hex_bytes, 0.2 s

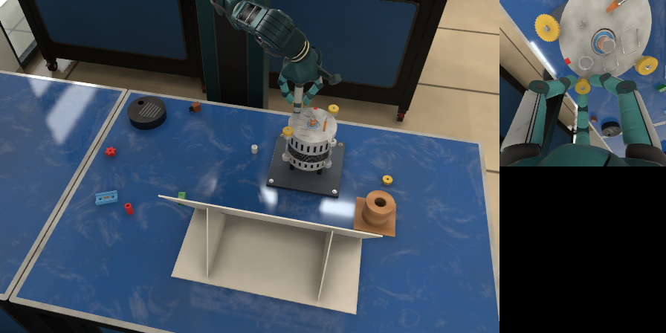R 113 805 856, 0 100 -1, -93 0 -36, 25, tips 0 -20 153, 19 11 153, -18 11 152. Base. Camera 981, -1 78 63, 100 1 0

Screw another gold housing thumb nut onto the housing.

7F57FA8048057F77E4F188008167E97B47C87D885B7D37DB800800800
